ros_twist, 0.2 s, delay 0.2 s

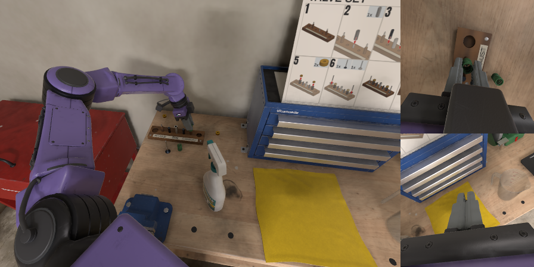R 462 -227 1272, 76 7 -64, 9 -100 -1, 4. L 562 415 958, 13 -24 -96, -89 -45 0, 19. Base. Head 35 48. Camera 115 45 1547, 55 38 -74, 57 -82 0

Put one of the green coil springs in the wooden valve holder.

right_twist: {linear: {x: 0.000, y: 0.000, z: 0.000}, angular: {x: 0.00, y: 0.00, z: 0.00}}
right_gripper: {position: 0.004}
left_twist: {linear: {x: 0.000, y: 0.001, z: -0.025}, angular: {x: 0.00, y: 0.00, z: 0.00}}
left_gripper: {position: 0.015}
cmd_vel: {linear: {x: 0.000, y: 0.000}, angular: {z: 0.00}}
head: {pan: 0.00, tilt: 0.00}
